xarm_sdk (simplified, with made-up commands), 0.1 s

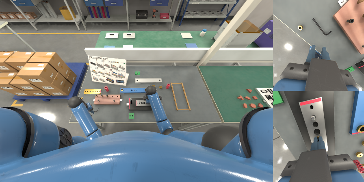R 428 -105 57, 1 0 -100, 100 0 1, 5. L 315 381 99, 0 0 -100, 57 -82 0, 23. Base. Head 0 60. Camera 94 0 849, 50 0 -87, 0 -100 0
right.set_servo_cartesian([428.1, -104.6, 57.2, 179.5, 0.1, 90.1])
right.set_gripper_position(44)
left.set_servo_cartesian([315.4, 381.3, 99.1, 180.0, 0.1, 34.8])
left.set_gripper_position(210)
base.move(0.0, 0.0, 0.0)
head.move(0.1, 60.0)

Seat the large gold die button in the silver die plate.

right.set_servo_cartesian([426.5, -104.9, 52.1, 180.0, 0.1, 90.2])
right.set_gripper_position(67)
left.set_servo_cartesian([317.1, 381.1, 98.6, 180.0, 0.2, 34.8])
base.move(-0.1, -0.1, 0.0)
